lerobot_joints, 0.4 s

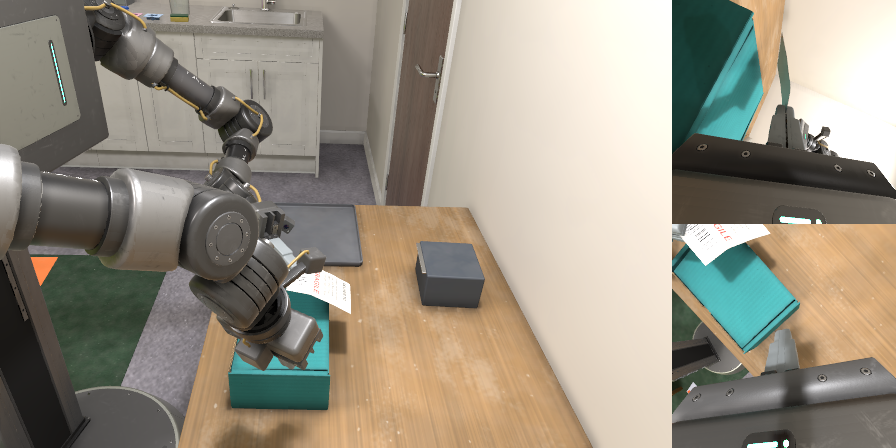R joints 104 30 -124 95 -37 13 -95, 599 -162 145, 12 40 -91, 96 -28 0, 0. L joints 43 35 -91 115 35 -29 -42, 543 36 139, 77 -63 -12, 19 4 98, 0. Torso joints 775. Base. Camera 738 -607 644, -16 83 -53, 97 22 5
{"right_j1.pos": 104.4, "right_j2.pos": 30.5, "right_j3.pos": -124.4, "right_j4.pos": 95.0, "right_j5.pos": -36.9, "right_j6.pos": 13.3, "right_j7.pos": -95.4, "right_grip.pos": 0, "left_j1.pos": 42.9, "left_j2.pos": 35.2, "left_j3.pos": -91.4, "left_j4.pos": 115.4, "left_j5.pos": 35.4, "left_j6.pos": -28.9, "left_j7.pos": -42.4, "left_grip.pos": 0, "t1.pos": 774.8, "forward.pos": 0.0, "left.pos": 0.0, "turn_left.pos": 0.0}

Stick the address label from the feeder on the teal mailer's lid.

{"right_j1.pos": 104.4, "right_j2.pos": 30.4, "right_j3.pos": -124.4, "right_j4.pos": 94.9, "right_j5.pos": -37.0, "right_j6.pos": 13.3, "right_j7.pos": -95.4, "right_grip.pos": 0, "left_j1.pos": 38.1, "left_j2.pos": 27.3, "left_j3.pos": -92.5, "left_j4.pos": 119.0, "left_j5.pos": 44.2, "left_j6.pos": -35.3, "left_j7.pos": -54.8, "left_grip.pos": 0, "t1.pos": 774.9, "forward.pos": 0.0, "left.pos": 0.0, "turn_left.pos": 0.0}
